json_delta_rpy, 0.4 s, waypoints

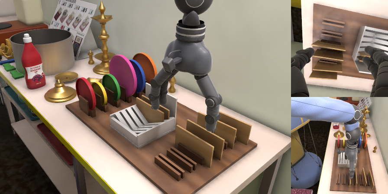R 773 -115 129, -1 0 -100, -59 81 1, 129, tips 0 -77 177, 15 75 178, -15 75 178. Camera 580 -655 471, 16 87 -47, 98 -18 0

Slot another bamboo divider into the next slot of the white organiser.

{"arm": {"position": {"x": 16.3, "y": -31.7, "z": -19.8}, "rotation": {"roll": -0.2, "pitch": -0.2, "yaw": 0.0}, "thumb": {"thumb_x": 0.0, "thumb_y": 0.1, "thumb_z": 0.1}, "index": {"index_x": 0.0, "index_y": 0.0, "index_z": -0.1}, "middle": {"middle_x": 0.0, "middle_y": -0.3, "middle_z": 0.0}}}
